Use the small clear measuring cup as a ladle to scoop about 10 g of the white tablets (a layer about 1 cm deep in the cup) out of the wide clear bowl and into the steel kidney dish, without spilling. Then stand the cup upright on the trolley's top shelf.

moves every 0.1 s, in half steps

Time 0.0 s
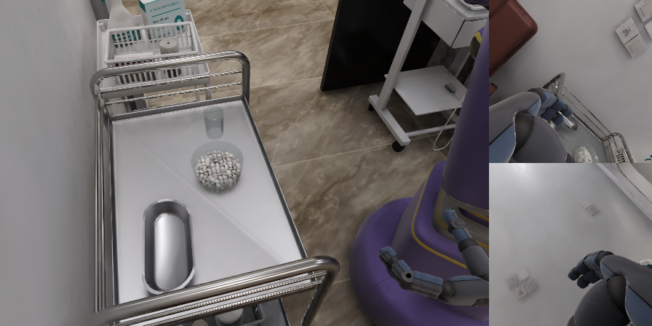C551 R594586448457503410417459538083t517489604i526592607m507592607e692624513 L564608305454506588585473546083t517511604i526408607m507408607e674618298

R503498499 L503498499
L496498503
L488500508
L474502514501502498500
L459504523503504499500
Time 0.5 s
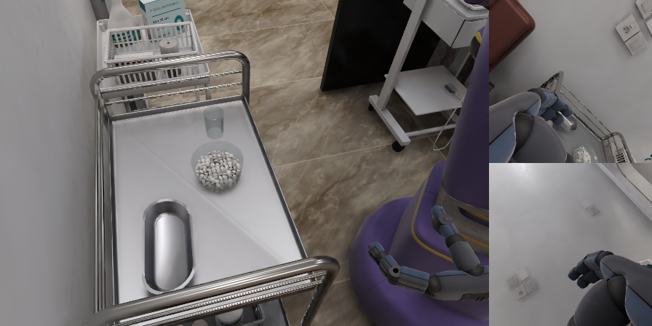C551 R595586448457503410417459538083t517489604i526592607m507592607e692624513 L560609308455506589585472545083t517511604i526408607m507408607e672618296

L441508532504506497500
L423510542502506496500
L415512546502508496500
L412512547504508497500
L413512550502506496500
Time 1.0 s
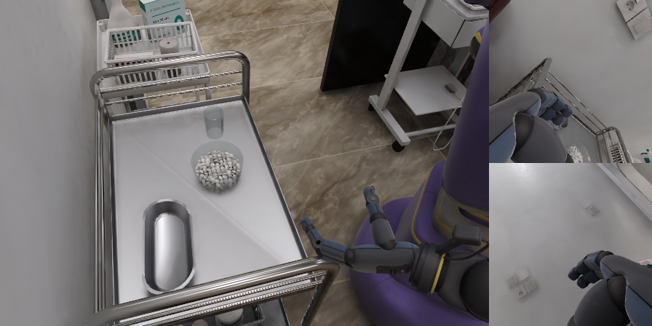C551 R594586448457503410417459538083t517489604i526592607m507592607e692624513 L537612319462504592587468538083t517511604i526408607m507408607e651618281

L416512553500504496500
L426514558500500496500
L442516563495496496500
L458516567492492498500e435554531
L474516570489486499500e453588564
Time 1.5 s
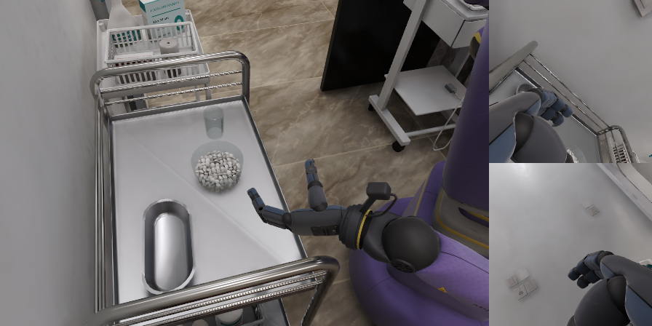C551 R594586448457503410417459538083t517489604i526592607m507592607e692624513 L520617336459509591585467541083t517511604i526408607m507408607e627622278

L482518571487482499500e460592581
L488518578483478499500e461586594
L493522587481476498500
L494524594480472500500
L491524600478470499500
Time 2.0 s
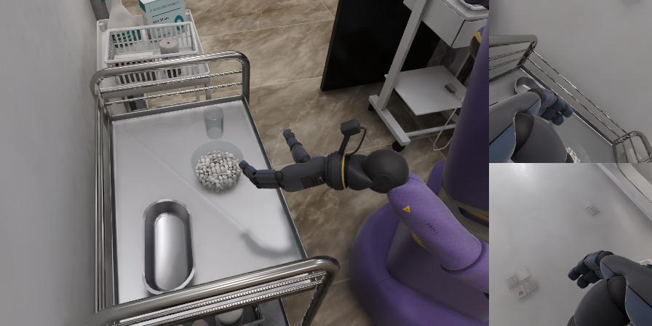C551 R594586448457503410417459538083t517489604i526592607m507592607e692624513 L515625359440523577572473564083t517511604i526408607m507408607e617645305

L492524602478470499500e465550641
L494526603478472499500e470532631
L494526603477472498500e459512607
L491526604477472498500e442496583
L493528600478472499500e430484571
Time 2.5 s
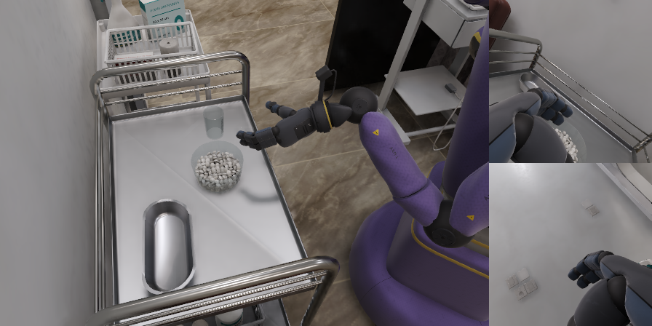C551 R595586448457503410417459538083t517489604i526592607m507592607e692624513 L512633387424538552551487585083t517511604i526408607m507408607e605652336

R501498498 L494528599480472500500e425476571
L493524587482476501500e429470568
L493520572485480500500e444470564
L496514551487486499500e468478555
L498506532492492498500
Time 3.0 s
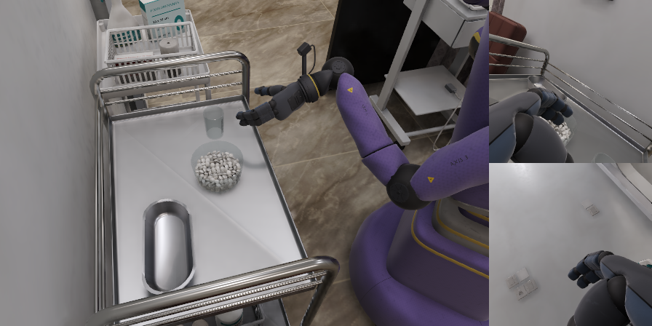C551 R594586449457503410417459538083t517489604i526592607m507592607e692624513 L509639407416545530533500594083t517511604i526408607m507408607e589646354

L500502515496496498500
hold
hold
L501498498
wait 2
L502496496
hold
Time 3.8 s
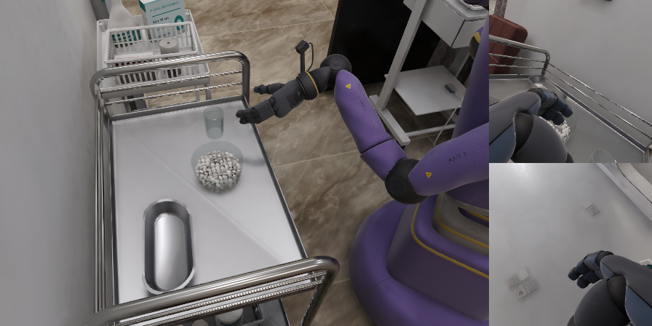C551 R594586449457503410417459538083t517489604i526592607m507592607e692624513 L509640408416545529532500595083t517511604i526408607m507408607e589645356

hold
Lt500499500i500501500m500501500
L496506500t500496501i500505500m500505500
L490516502
L481530502501500498500t500492501i500505500m500505500
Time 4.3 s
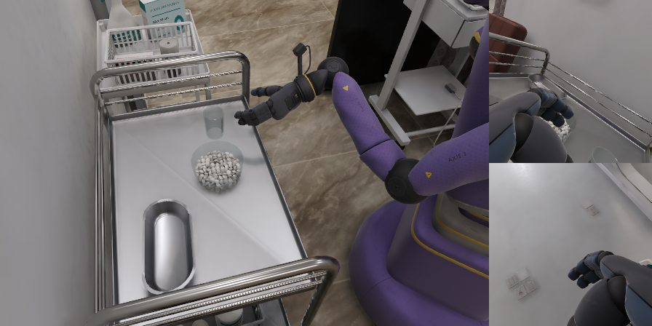C551 R594586449457503410417459538083t517489604i526592607m507592607e692624513 L507642408416546529532500595080t517508605i526412607m507412607e589645357

L474542503500500496500i500505500m500505500
L471546504i500505500m500505500
L473542505499500497500t500492501i500506500
L483530503t500499500i500501500m500501500
L490516502t500501500i500501500m500501500
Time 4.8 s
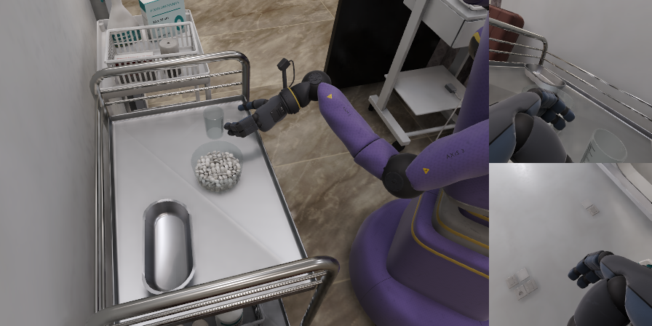C551 R594586449457503410417459538083t517489604i526592607m507592607e692624513 L501654409417548528532500595065t517499606i526418607m507418607e587644359

L496506500
hold
hold
hold
hold
L493504501
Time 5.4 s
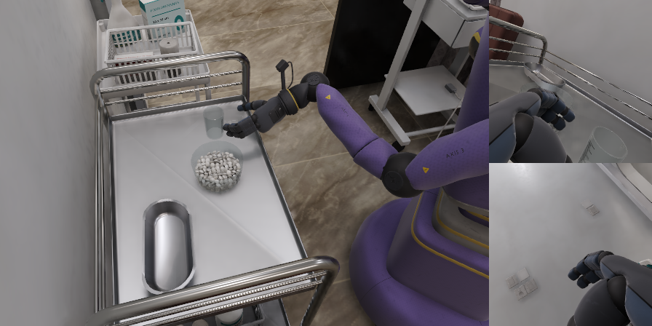C551 R594586448457503410417459538083t517489604i526592607m507592607e692624513 L500654410417548528532500595068t517501606i526418607m507418607e587643359

L483512503498498499500
L475520506
L467526509
L464528512
L466526511
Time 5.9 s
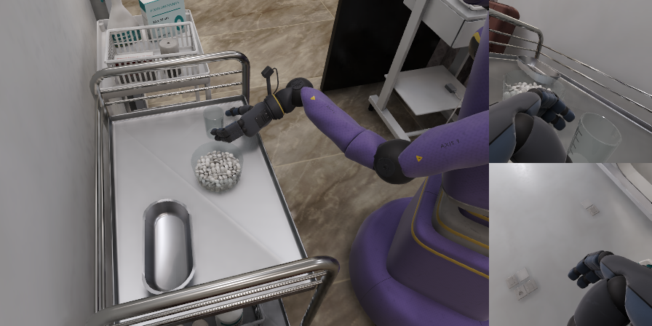C551 R594586449457503410417459538083t517489604i526592607m507592607e692624513 L492661412417549527531501595068t517501606i526418607m507418607e583639365

L472522509
L478516505
L485510504
L490506502
hold
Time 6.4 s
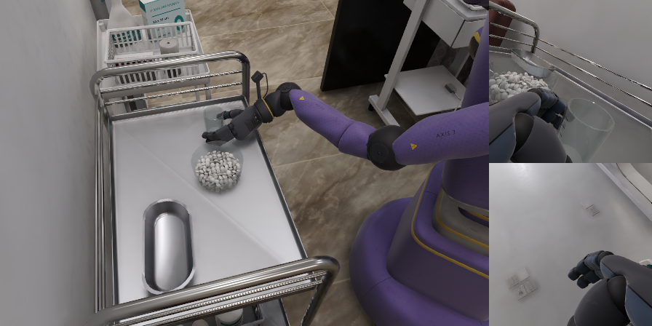C551 R594586449457503410417459538083t517489604i526592607m507592607e692624513 L487666414417549527532501595068t517501606i526418607m507418607e580635370

hold
hold
Lt500496500i500505500m500505500
hold
Lt500496500i500505500m500505500
Lt500496500i500505500m500505500
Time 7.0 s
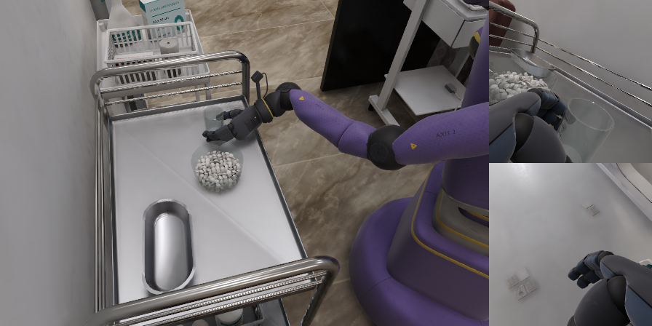C551 R594586449457503410417459538083t517489604i526592607m507592607e692624513 L487666414417549527532501595058t517497606i526423607m507423607e580635370

Lt500496500i500505500m500505500
Li500505500m500505500
Lt500497500i500505500m500505500
Lt500497500i500505500m500505500
Lt500496500i500505500m500505500
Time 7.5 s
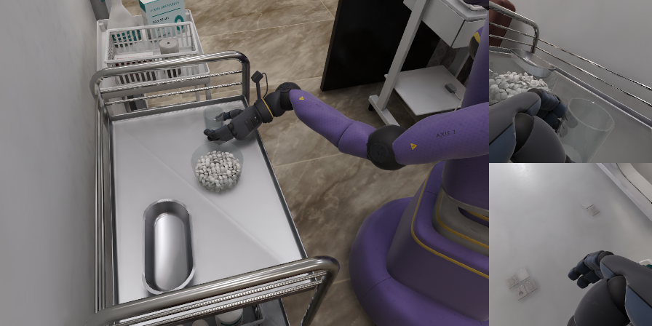C551 R594586449457503410417459538083t517489604i526592607m507592607e692624513 L487666414417549527532501595046t517493606i526431607m507431607e580635370

Li500505500m500505500
Lt500496500i500505500m500505500
Lt500501500i500499500m500505500
Lt500492499i500505498m500503499
Lt501481498i500511497m500505499
Lt502473495i500516495m500508498
Lm500508498
Lt502473495i500518495m500511498
